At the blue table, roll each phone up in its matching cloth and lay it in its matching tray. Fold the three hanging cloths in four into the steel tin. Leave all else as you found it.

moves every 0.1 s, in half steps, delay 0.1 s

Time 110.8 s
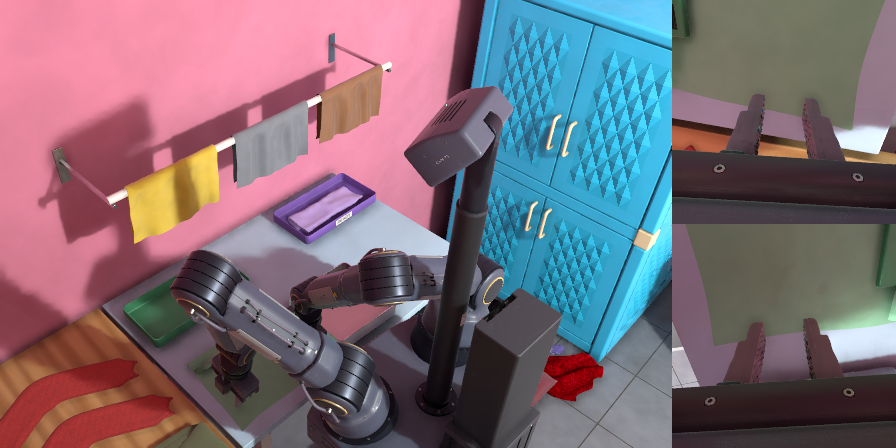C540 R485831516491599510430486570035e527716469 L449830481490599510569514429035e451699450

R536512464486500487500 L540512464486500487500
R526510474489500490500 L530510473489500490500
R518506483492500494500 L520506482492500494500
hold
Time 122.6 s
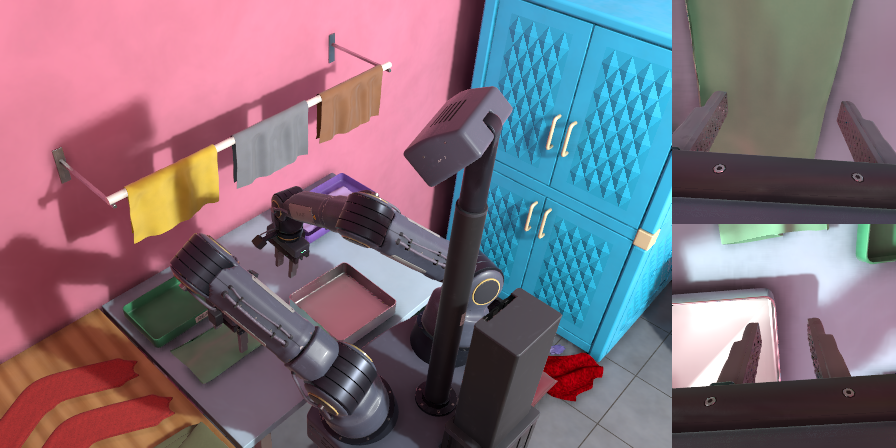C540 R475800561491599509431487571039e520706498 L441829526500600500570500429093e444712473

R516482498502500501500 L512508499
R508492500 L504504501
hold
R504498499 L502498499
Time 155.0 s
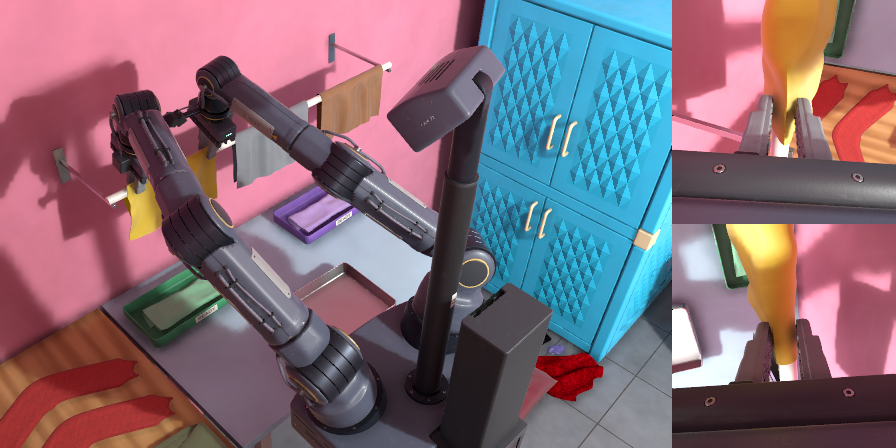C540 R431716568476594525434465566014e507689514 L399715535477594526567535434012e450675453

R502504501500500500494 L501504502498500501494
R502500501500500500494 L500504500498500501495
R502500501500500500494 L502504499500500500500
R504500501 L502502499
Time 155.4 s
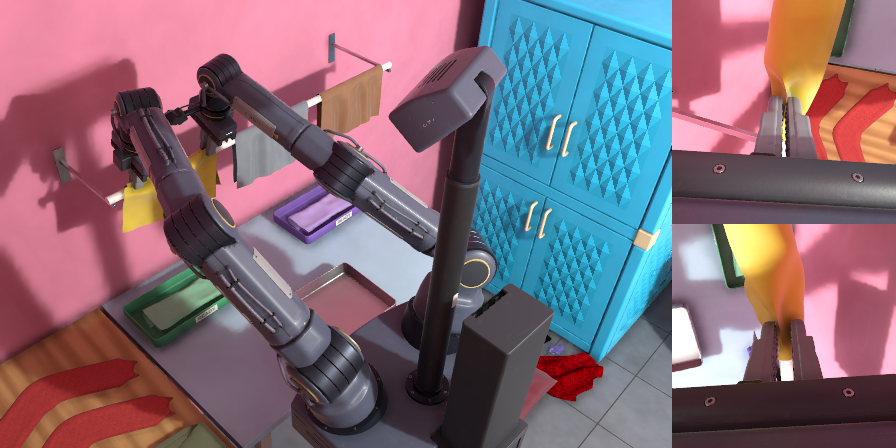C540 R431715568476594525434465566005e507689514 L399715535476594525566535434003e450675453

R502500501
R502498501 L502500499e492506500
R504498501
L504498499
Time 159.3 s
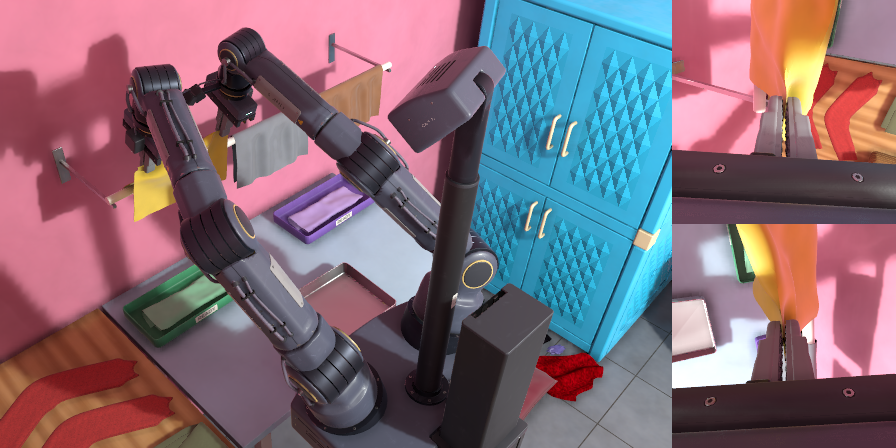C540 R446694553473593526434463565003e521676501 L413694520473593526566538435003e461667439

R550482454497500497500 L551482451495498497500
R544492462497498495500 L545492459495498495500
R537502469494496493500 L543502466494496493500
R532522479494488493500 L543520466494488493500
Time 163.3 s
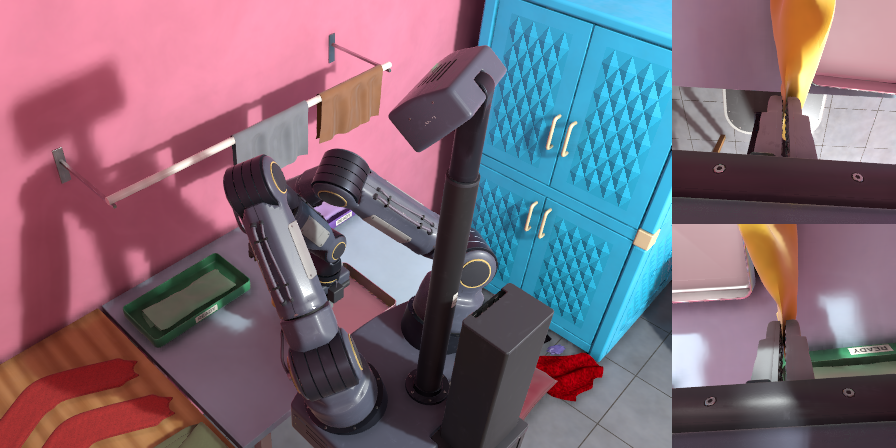C540 R467800553500600499427500431003e506690509 L499800520500600500573500569003e469678486

R499500498
hold
hold
hold
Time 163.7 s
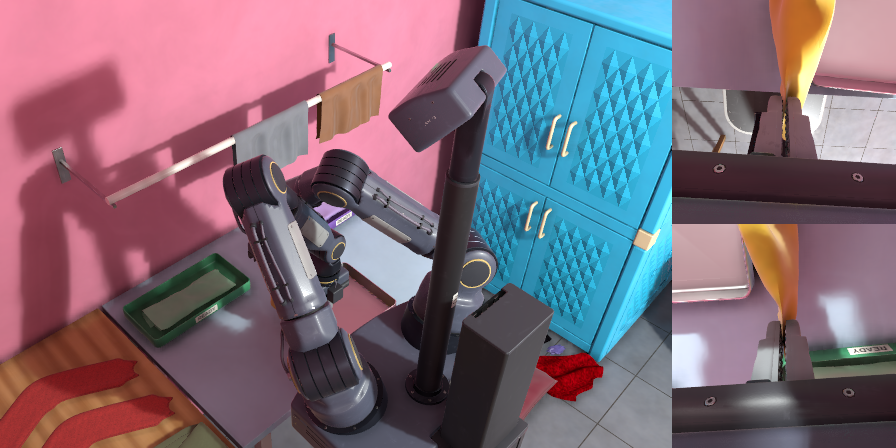C540 R466800553500600499427500431003e506690509 L499800520500600500573500569003e469678486

hold
hold
hold
hold
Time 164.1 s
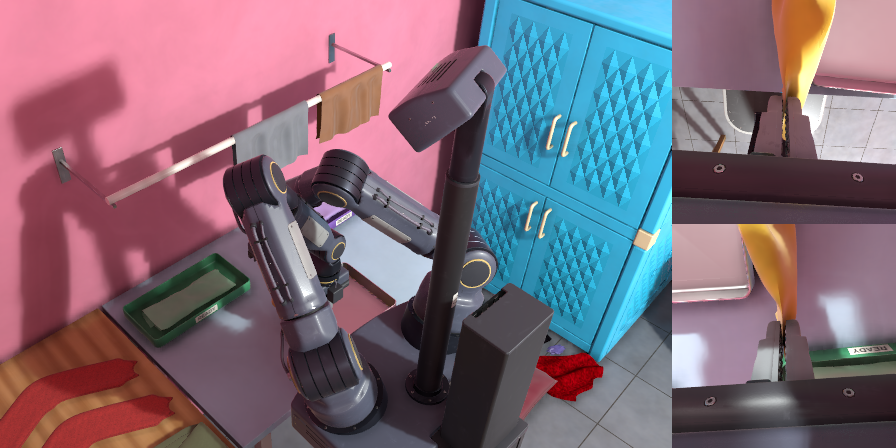C540 R466800553500600499427500431003e506690509 L499800520500600500573500569003e469678486

hold
hold
hold
Le487506499
Le467518500
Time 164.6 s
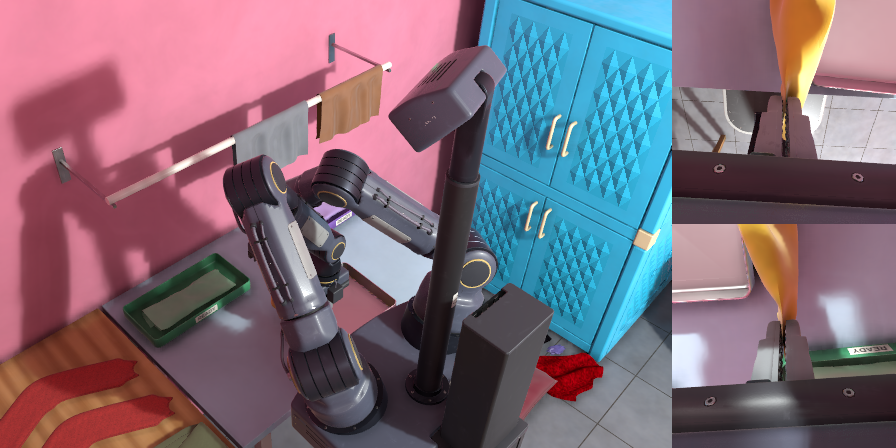C540 R466800553500600499427500431003e506690509 L499800520500600500573500569003e468678485

Le451528501
Le444534500
Le444538500
Le444542500
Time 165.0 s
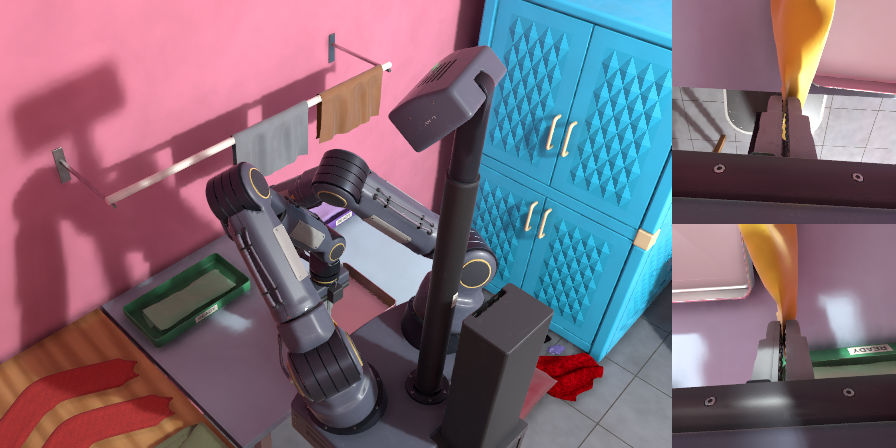C540 R466800553500600499427500431003e506690509 L498800520500600500573500569003e457685485

Le444548500
R501500498 L499500498e458538499
R499502496502500499500 L497504495e476518496
R494506491 L493508489501500498500
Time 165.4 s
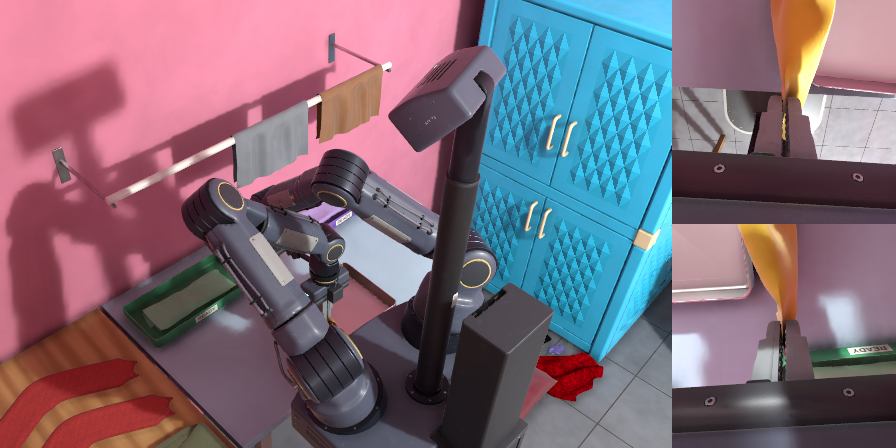C540 R466800553500600499427500431003e506691508 L498800520500600500572500569003e448693485

R488512485503500497500 L488512485503500497500
R480518480505500497500 L482516480503500497500
R478522479505500497500 L479520477505500497500
R477522477505500497500 L477524475505500495500
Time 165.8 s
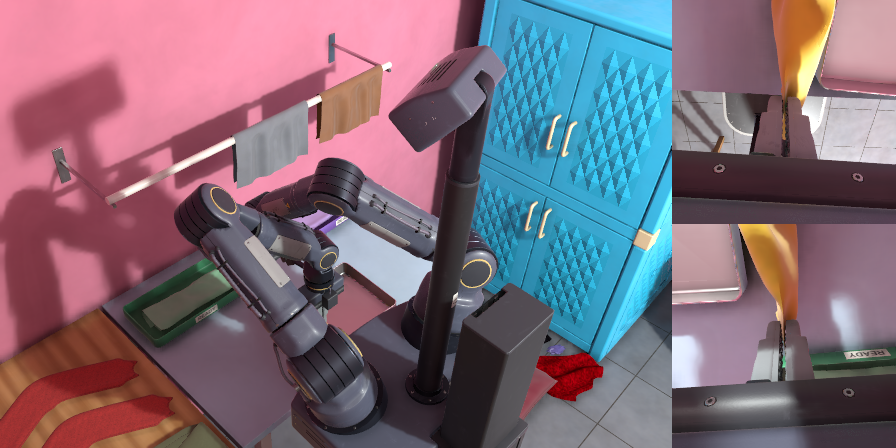C540 R463803550502600502427503431003e503695504 L495803516502600502573497569003e445693482

R477524477505500495500 L475526476505500495500
R477524477507498494500 L477526475507500494500
R477526477507498494500 L479524475507498494500
R477528475507500494500 L477526475507498494500e470518473
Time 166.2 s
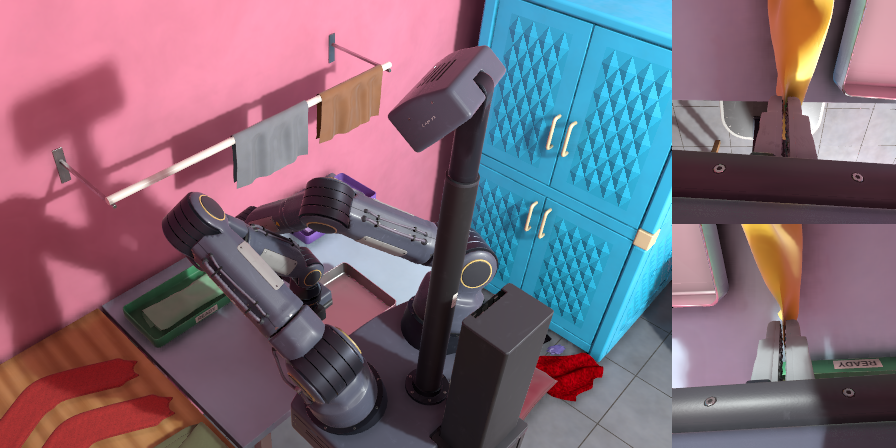C540 R457809545507600507428510431003e499703498 L489809511507600506572491569003e440694477

R477530475507500494500e480556464 L475530476507500494500e468522471
R476530473507500494500e482560461 L477532475508500492500
R477530475508500492500 L479532475508500492500
R477530477508500492500 L477530475508500492500
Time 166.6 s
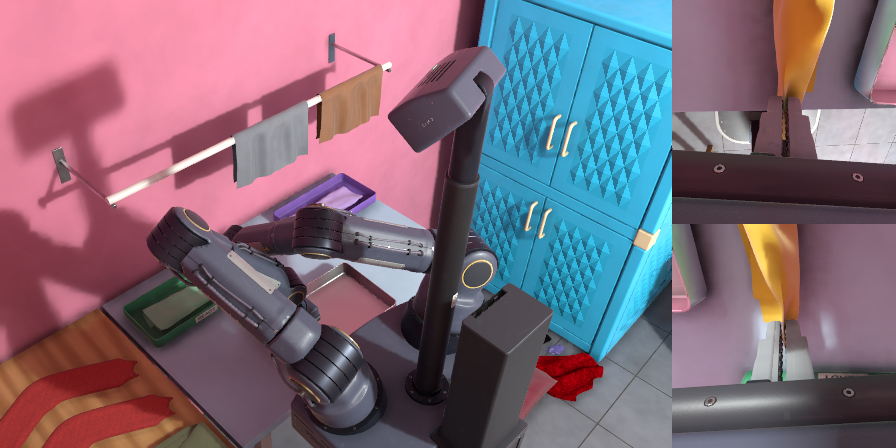C540 R452816539512599512429517432003e495715491 L483816505512599512571483568003e433700470

R477530477509500494500 L477530475508500492500e463534456
R477528477509500494500 L479528477508500492500e462540450
R479526477506500492500 L480526478507500494500
R480526480506500492500 L480524478507500494500
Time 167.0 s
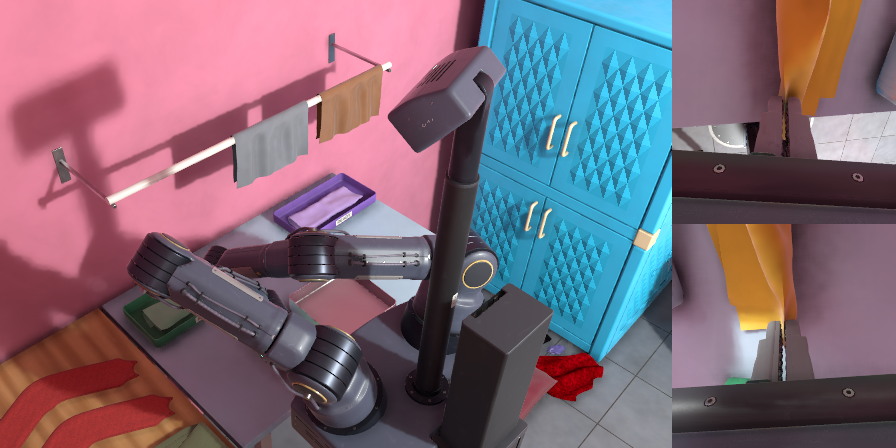C540 R446823534518597518430526433003e493726488 L478823500519597518570474567003e425707460

R480526480507500494500 L480526478507500494500
R480524480507500494500 L480524480507500494500
R480524478507500494500 L480524480506500492500
R482522480507500494500 L482522480507500494500
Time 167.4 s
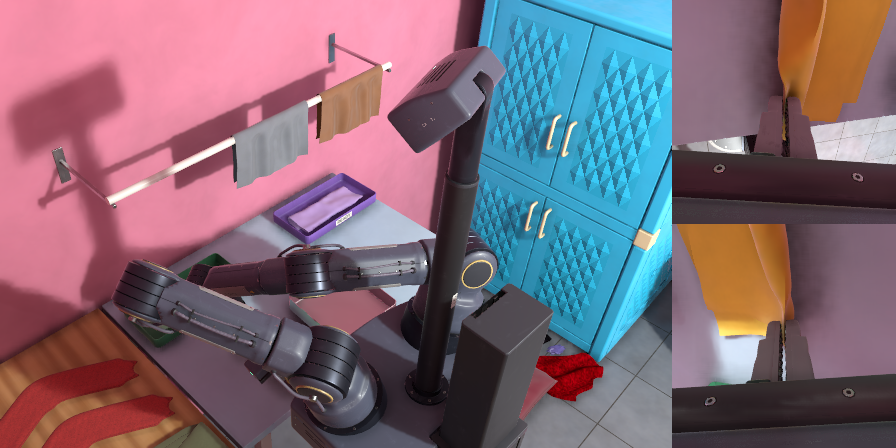C540 R441828530524594523432533435003e491737489 L473828496523595522569468565003e421712451

R483522482507500494500 L482522480507500494500
R483520484505500495500 L485520481507500494500
R486518485503500495500 L486518485505500495500
R491512488503500497500 L491512488
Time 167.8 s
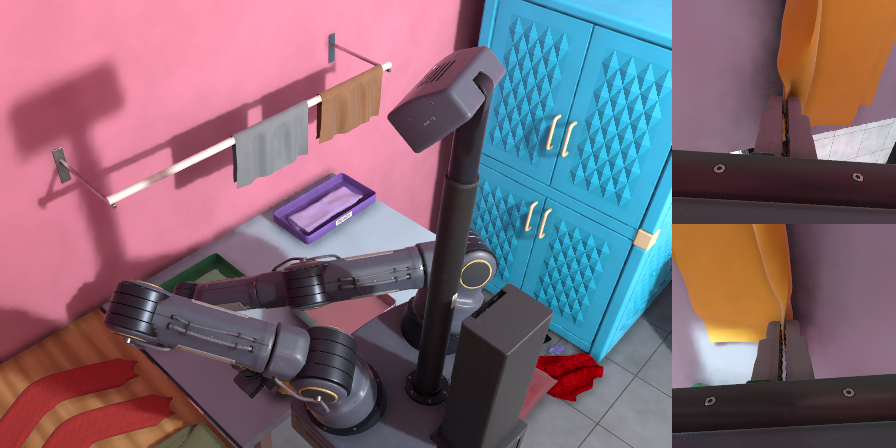C540 R437833526528592527433539437003e490748493 L469833491528592527567461563003e420716445

R496506493 L494506493501500498500
R501502496 L497504497
R501500498500500500500
L504498499
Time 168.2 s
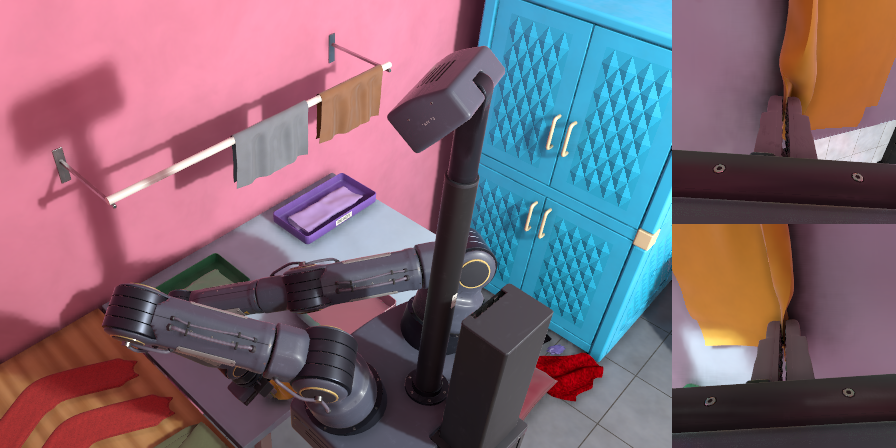C540 R436835524529591528434541437003e490751495 L467835490530591528566459563003e420715445

L504498499
hold
hold
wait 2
L504500501
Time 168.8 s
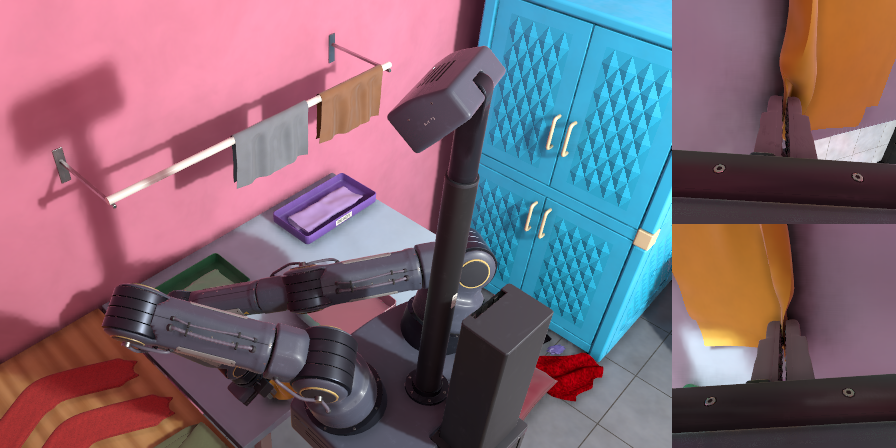C540 R435835524529591528434541437003e490751495 L467835490530591528566459563003e420715445

hold
hold
hold
R504498499500500500504 L502498499500500500504
R504498499500500500508 L502496499501500502508
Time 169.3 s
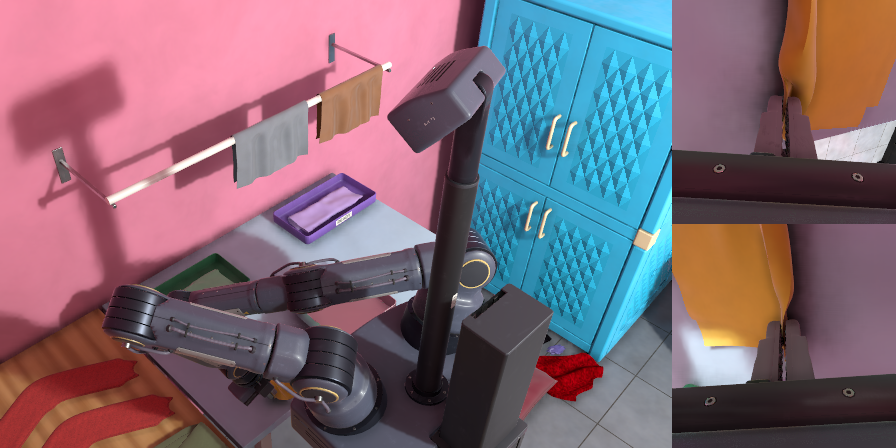C540 R435835524529591528434541437003e490751495 L468835490530591528566459563003e420716445

R502496499 L501496498
R501496498500500500509 L501496496
R496496493498500501500 L496498493
R493496489497500503500 L491498490499500502500
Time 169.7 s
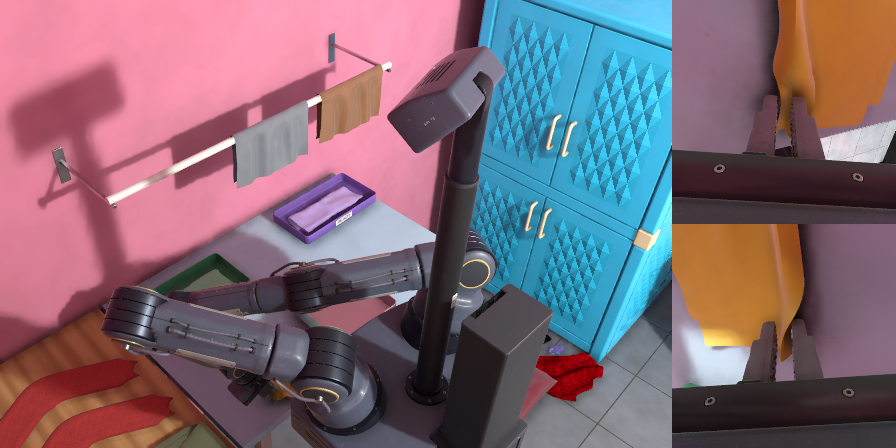C540 R435834523529591528434540437012e490752496 L467834489529591528567460563011e420715444

R488494485495500505500 L486494485495500505500
R485490481492500508500 L485490483492500508503
R488486487487500514500 L488486485487500514500
R491476490486500516508 L491478488484500517509e518462530
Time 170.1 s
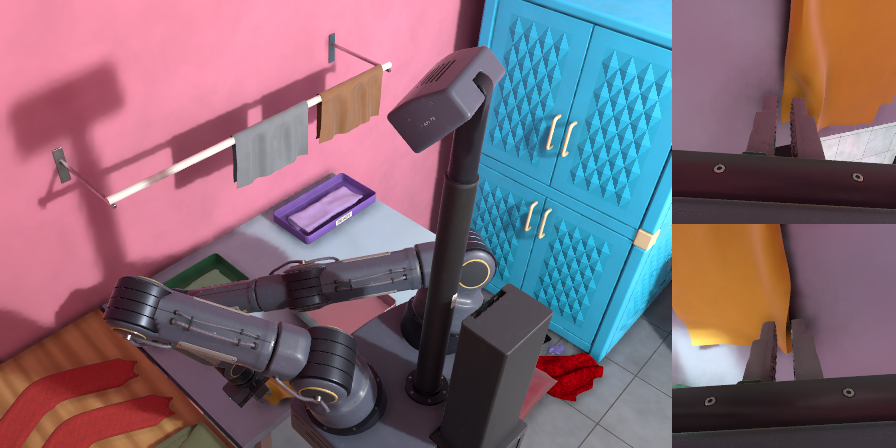C540 R431833520523595522431532435012e490748495 L463833486523595523569468565011e422710446

R499468498484502517500 L501470496484500517500e526456543
R510466508484502517515 L508466506486502516516e530456550
R521460517486502516500 L516462514486504516500e538452556
R527454522488504516503 L523458517486504516519e543452559
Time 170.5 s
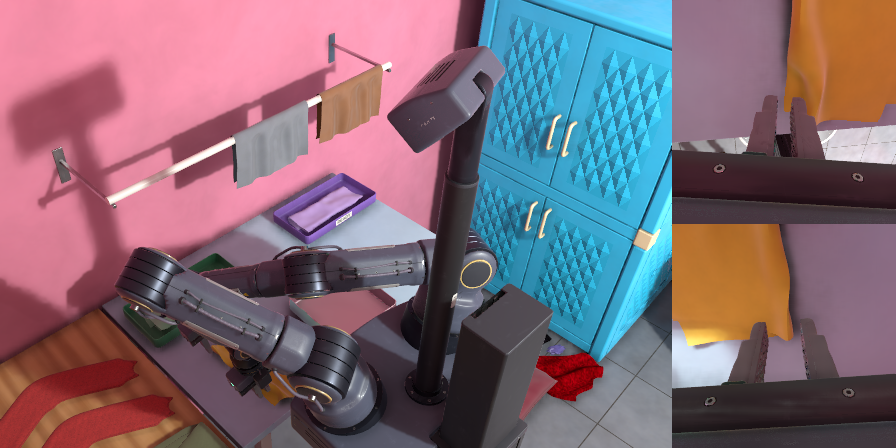C540 R433826521511599511428516433027e491732490 L464825487511599511573484567011e428699456

R526464520490504511500 L523466517489502511500
R521474515494502508500 L518474514494502508500
R513486509497502503500 L510486508497502505500
hold
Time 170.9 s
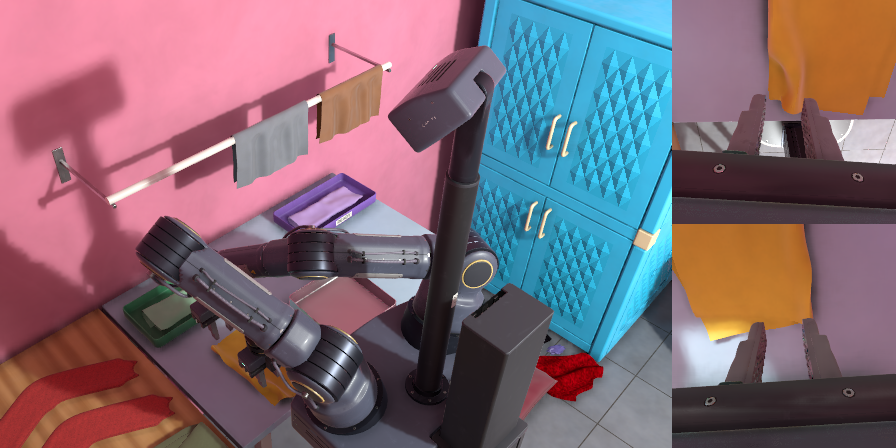C540 R437820525505600505425507434030e493721490 L467820490505600505574493566030e434693463

R504498501500500500500
hold
R502498499
B499500500
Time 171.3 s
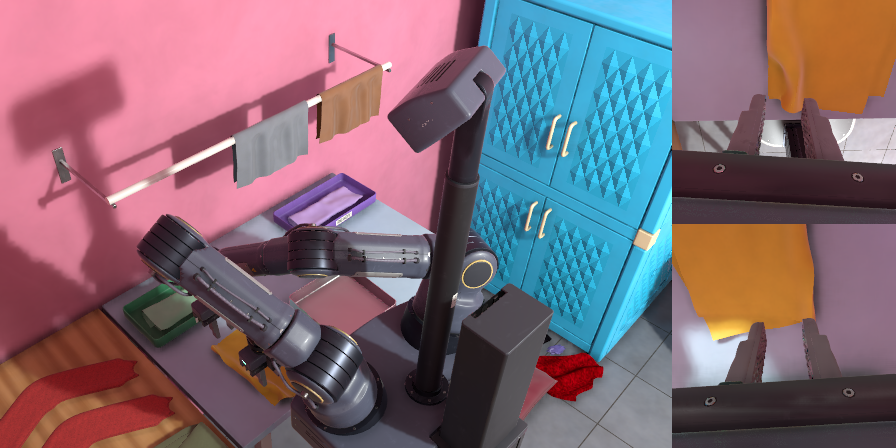C540 R437820525505600505425507434030e493721490 L468820490505600505575493566030e434693463

B491500500
B479500500
B471500500
B475500501
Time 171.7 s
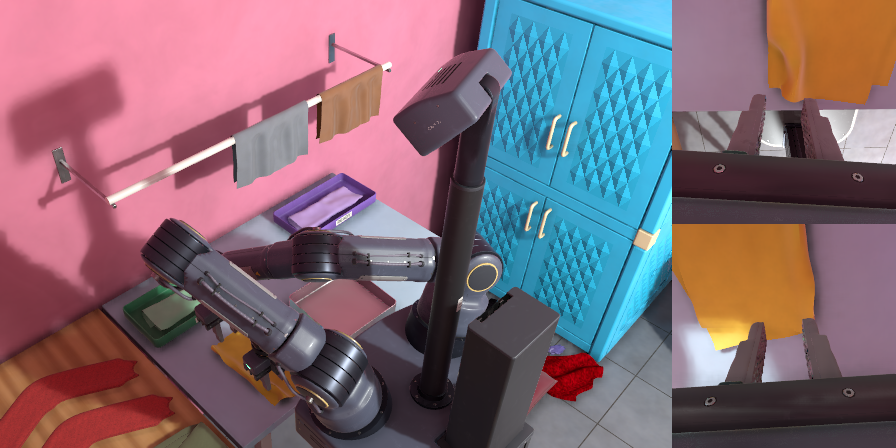C540 R442820519505600505425507434030e499721485 L473820484505600505575493566030e440693457

B487500501
hold
hold
hold
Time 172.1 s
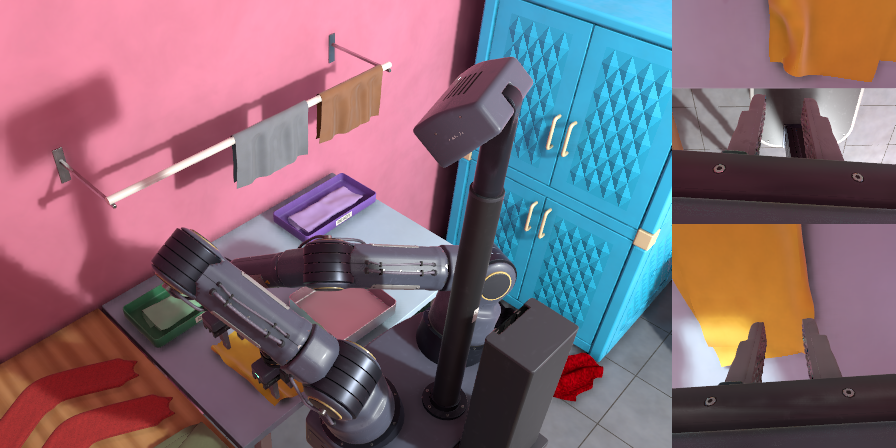C540 R444820517506600505426507434030e500722483 L475820482505600505574493566030e442694455

hold
hold
hold
hold
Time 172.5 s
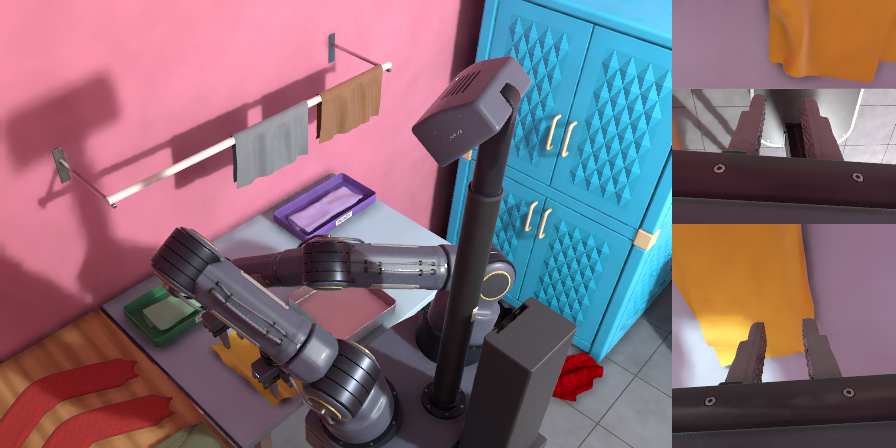C540 R444820517505600505426507434030e501721482 L475820482505600505574493566030e442693455

R506502509498500501497 L511504510
R509504518499500502500 L520512520499500502500
R514510536497500505500 L532520535495500505500
R518514545495498505500 L543526545495500505500
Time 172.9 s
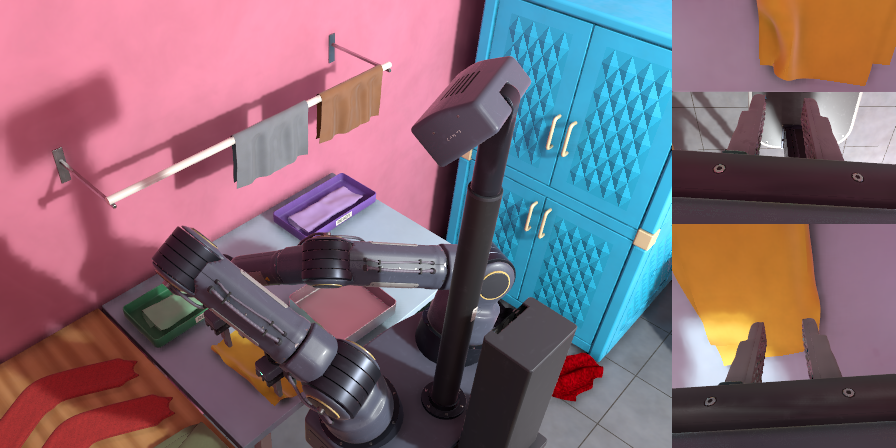C540 R445821521504600504425505434029e500721485 L478822486503600504574495567030e442698462

R522518550495498505489 L546530548495500503500
R519516547495500505487 L540530543495500503503
R517514541497500505500 L534526536
R518514537499498502500 L529524530499502502500
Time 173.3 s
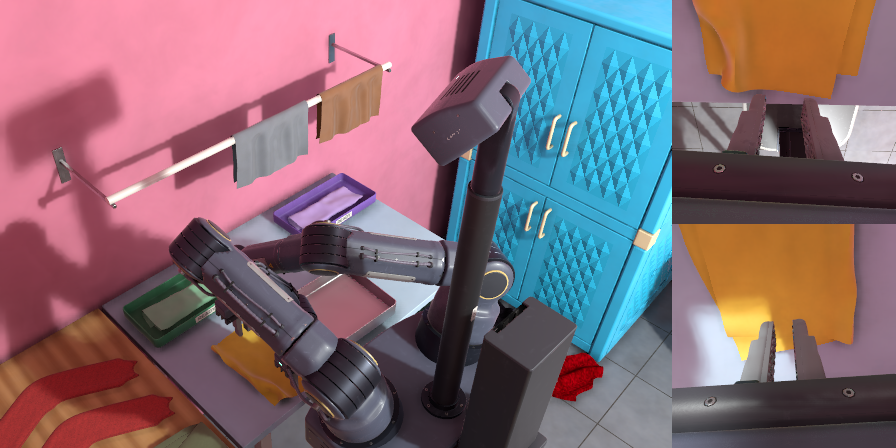C540 R449825531500600500426500433014e499720493 L487829496501600500575499567030e445707477

R516514531 L522520521
R513512527500498500500 L519518516
R512510524 L516514512500502500500
R511510518500498500500 L511512510
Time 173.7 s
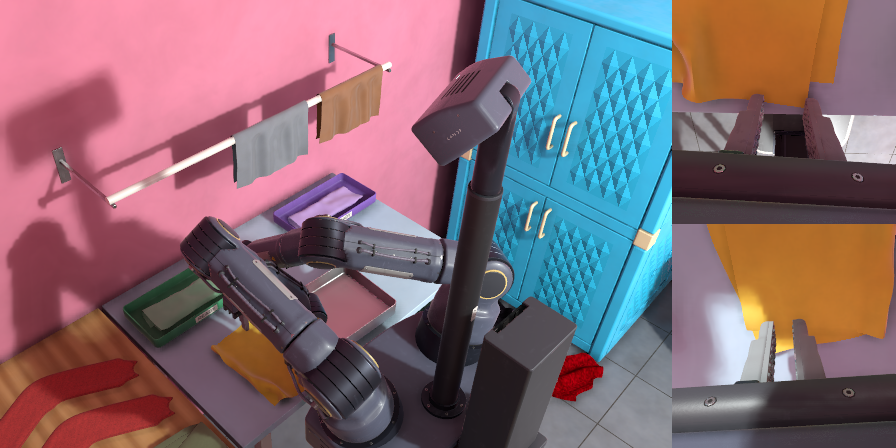C540 R451828537500600500427500432014e499721497 L491833500500600500575500566033e447712483

R509508512 L507508504
R505504505
R504500501 L502500499
hold
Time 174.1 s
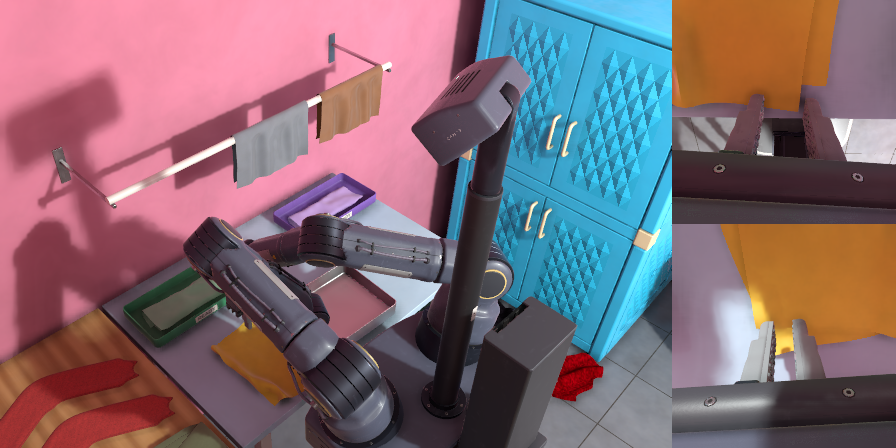C540 R453830539500600500427500431014e498721499 L491834500500600500576500565033e448713485

hold
hold
L504502499500502500500
L504504499
L504508499
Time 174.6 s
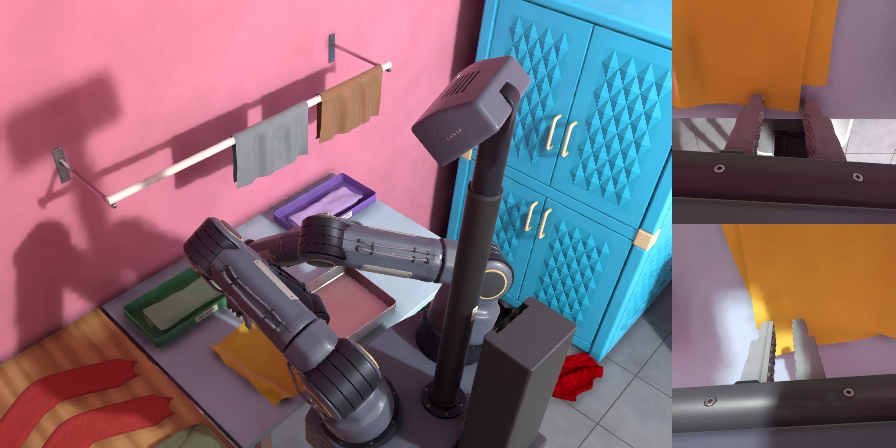C540 R453829539500600500427500431014e498721499 L491835500500600500576500565033e448714485

L502508499
L502506501501500502500
L504506501
R502498499
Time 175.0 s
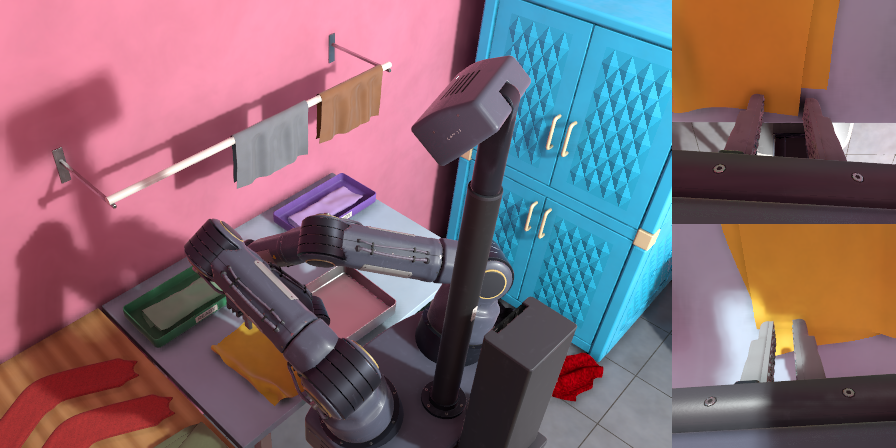C540 R453829539500600500427500431014e498721499 L492837500500600500576500565033e448716486

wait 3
L502502499
L502504499
L502504499
hold
hold
L502504499502500499496
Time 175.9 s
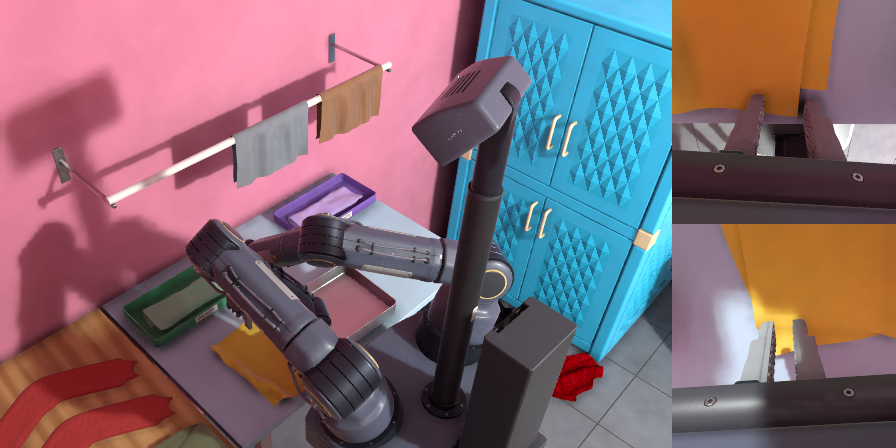C540 R453829539500600500427500431014e498721499 L492837500499600500576501565033e448716487

hold
L499504498499500498493
hold
L499504496500500500496
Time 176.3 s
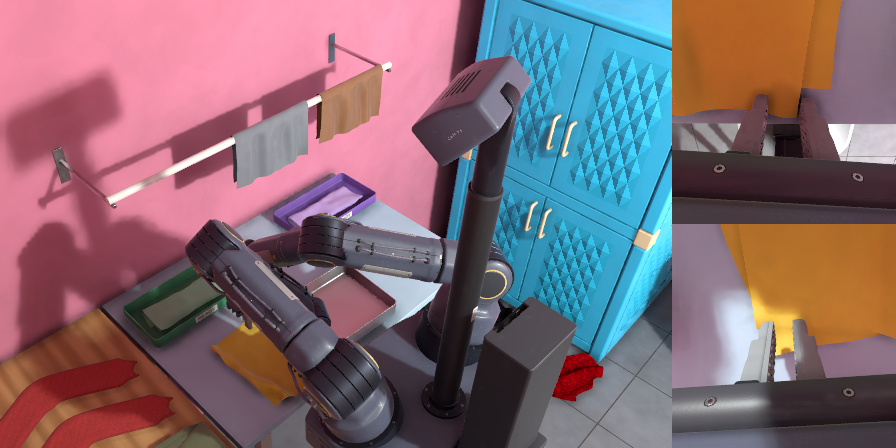C540 R453829539500600500427500431014e498721499 L492837500500600500576500565026e448716486

hold
L499504496500500500497
L498504494
L498504494499500498497
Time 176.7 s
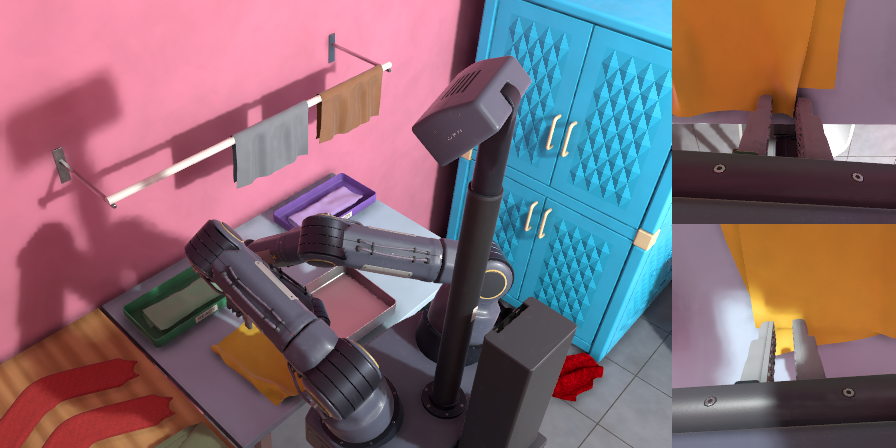C540 R453829539500600500427500431014e498721499 L491837500499600500576500565019e447716486

L497504495
L499504496500500500496
L498504494
L499504496500500500497
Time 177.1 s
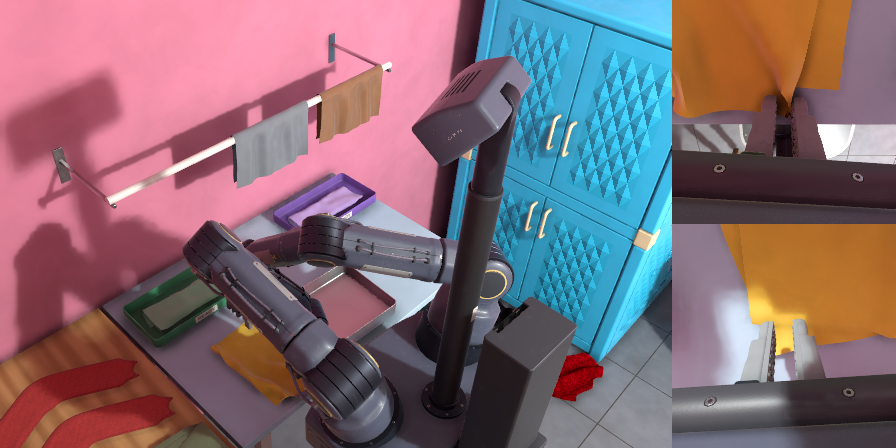C540 R453829539500600500427500431014e498721499 L490837499499600500576500565012e447716485

L498504494
L498504494500500500495
L498504494500500500495
L499504496
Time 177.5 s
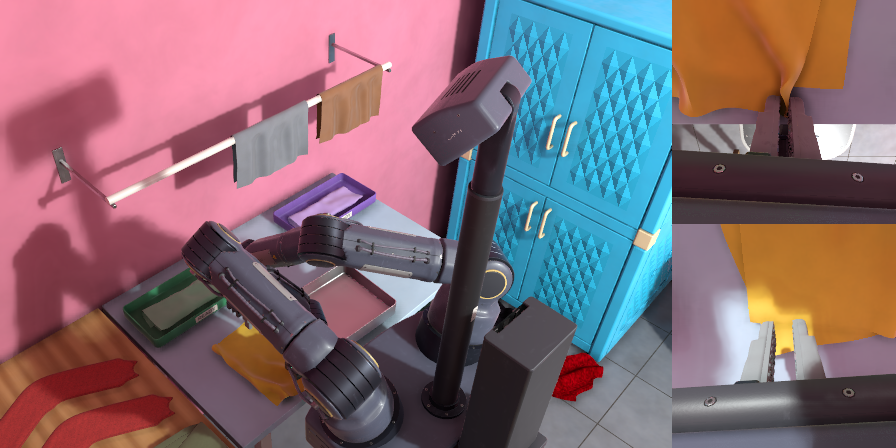C540 R453829539500600500427500431014e498721499 L490837499499600501576500564003e446716484

L496504493
hold
hold
hold
